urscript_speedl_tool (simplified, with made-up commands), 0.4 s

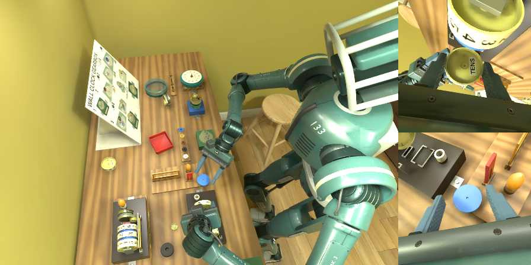R 44 869 468, -46 68 -57, -78 0 63, 66. L 33 820 321, 10 71 70, -95 28 -15, 57. Base. Camera 912, 2 79 62, 100 -2 0

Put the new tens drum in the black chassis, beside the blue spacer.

right: speedl(in_tool([0.000, 0.000, 0.000, 0.00, 0.00, 0.00]), a=5)
right: rq_move(102)
left: speedl(in_tool([0.036, 0.002, 0.021, 0.01, -0.05, -0.08]), a=5)
left: rq_move(135)
set_base([0.000, 0.000, 0.000])
